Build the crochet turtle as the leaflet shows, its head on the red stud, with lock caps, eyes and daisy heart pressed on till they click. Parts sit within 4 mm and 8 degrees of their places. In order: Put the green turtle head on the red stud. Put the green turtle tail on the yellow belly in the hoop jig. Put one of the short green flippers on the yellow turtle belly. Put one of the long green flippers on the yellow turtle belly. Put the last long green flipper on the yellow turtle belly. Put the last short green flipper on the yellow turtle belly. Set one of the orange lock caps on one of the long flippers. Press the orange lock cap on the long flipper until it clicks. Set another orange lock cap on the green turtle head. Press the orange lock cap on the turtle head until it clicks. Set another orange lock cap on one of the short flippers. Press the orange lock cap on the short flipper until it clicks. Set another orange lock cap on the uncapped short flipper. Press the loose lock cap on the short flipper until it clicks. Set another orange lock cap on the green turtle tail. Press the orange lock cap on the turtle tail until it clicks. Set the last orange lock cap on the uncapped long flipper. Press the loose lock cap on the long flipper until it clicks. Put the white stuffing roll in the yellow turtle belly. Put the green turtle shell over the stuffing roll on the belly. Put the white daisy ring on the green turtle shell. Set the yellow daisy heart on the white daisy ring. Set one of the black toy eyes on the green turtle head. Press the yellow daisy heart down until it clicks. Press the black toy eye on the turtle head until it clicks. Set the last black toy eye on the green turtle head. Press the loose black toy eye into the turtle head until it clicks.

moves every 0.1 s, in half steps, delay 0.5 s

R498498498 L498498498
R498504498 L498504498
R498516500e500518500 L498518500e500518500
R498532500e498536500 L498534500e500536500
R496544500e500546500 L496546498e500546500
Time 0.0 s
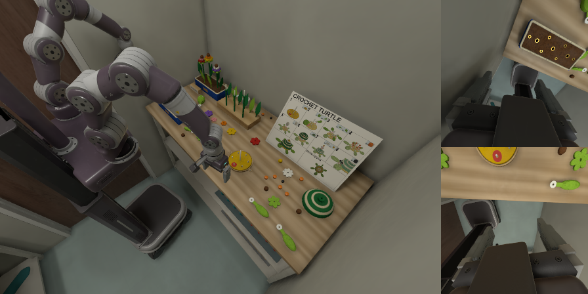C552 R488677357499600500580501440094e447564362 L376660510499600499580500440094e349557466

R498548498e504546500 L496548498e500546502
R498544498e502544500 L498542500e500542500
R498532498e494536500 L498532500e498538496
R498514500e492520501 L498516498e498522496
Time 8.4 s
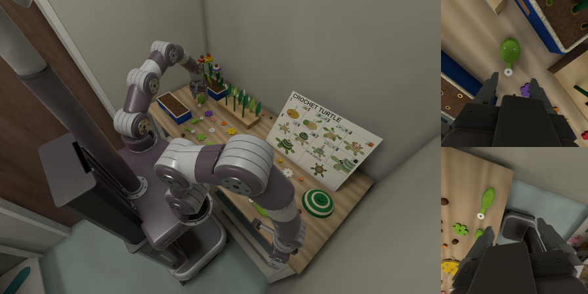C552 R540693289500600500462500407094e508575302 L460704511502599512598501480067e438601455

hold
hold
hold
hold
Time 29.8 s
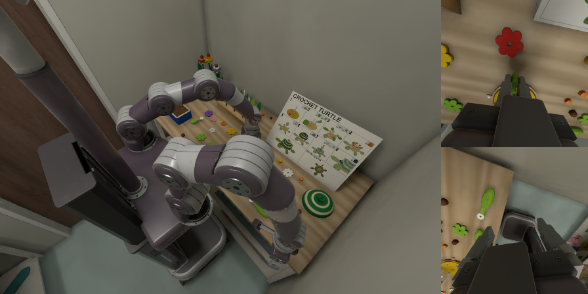C552 R540693289500600500462500407094e508575302 L530713417500600500564500423017e483605406

hold
L503502494
L511506489
L513506489
L513506491
L509504493
L504504496
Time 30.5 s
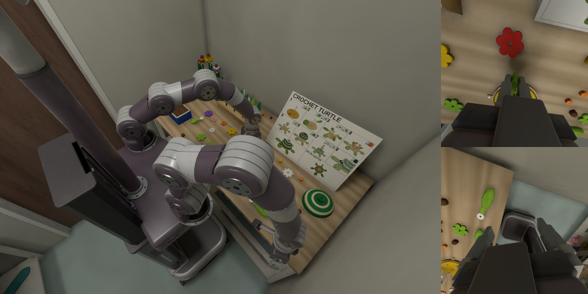C552 R540693289500600500462500407094e508575302 L531714416500600500564500423017e483606406

L500506498
L498506498
L498504500
L498506500
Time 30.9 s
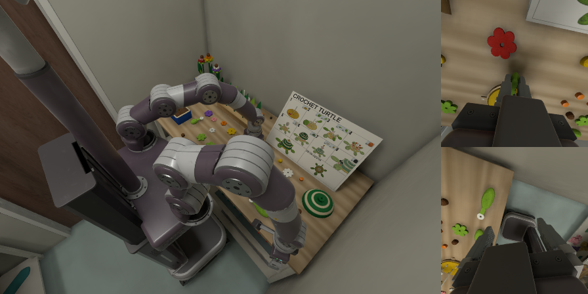C552 R540693289500600500462500407094e508575302 L534715414500600500564500423017e484609405

L498506500
L498504500
hold
hold
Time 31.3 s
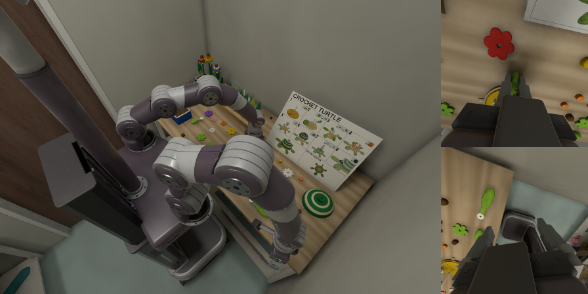C552 R540693289500600500462500407094e508575302 L534717414500600500564500423017e485610404

hold
hold
hold
L498504500
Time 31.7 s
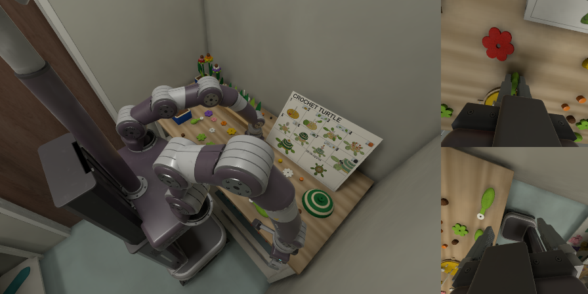C552 R540693289500600500462500407094e508575302 L534718414500600500564500423017e485611404

L498508500
hold
L496500500500500500511
hold
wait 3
